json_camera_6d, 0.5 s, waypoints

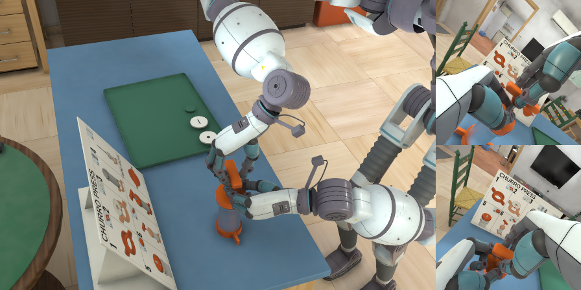R 37 70 1186, -3 74 68, -98 13 -17, 25, tips 21 34 153, 34 79 155, 9 80 154. L 39 109 1224, -67 -25 70, 72 -46 53, 0, tips 21 -43 153, 24 -70 155, 9 -55 79. Base. Camera 1065, 3 -74 -67
{"right": {"position": [0.037, 0.070, 1.186], "rotation": [0.213, 0.665, -0.716, -0.977, 0.126, -0.175], "gripper": 0.025, "thumb": [0.021, 0.034, 0.153], "index": [0.034, 0.079, 0.155], "middle": [0.009, 0.080, 0.154]}, "left": {"position": [0.039, 0.109, 1.224], "rotation": [-0.187, -0.854, -0.486, 0.716, -0.457, 0.528], "gripper": 0.000, "thumb": [0.021, -0.043, 0.153], "index": [0.024, -0.070, 0.155], "middle": [0.009, -0.055, 0.079]}, "base": [0.000, 0.000, 0.000]}

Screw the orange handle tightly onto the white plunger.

{"right": {"position": [0.015, 0.087, 1.165], "rotation": [0.216, 0.664, -0.716, -0.976, 0.127, -0.177], "gripper": 0.061, "thumb": [0.022, 0.014, 0.153], "index": [0.034, 0.097, 0.155], "middle": [0.009, 0.097, 0.154]}, "left": {"position": [0.039, 0.108, 1.224], "rotation": [-0.187, -0.854, -0.486, 0.716, -0.457, 0.528], "gripper": 0.000, "thumb": [0.022, -0.053, 0.150], "index": [0.025, -0.061, 0.152], "middle": [0.009, -0.055, 0.079]}, "base": [0.000, 0.000, 0.000]}
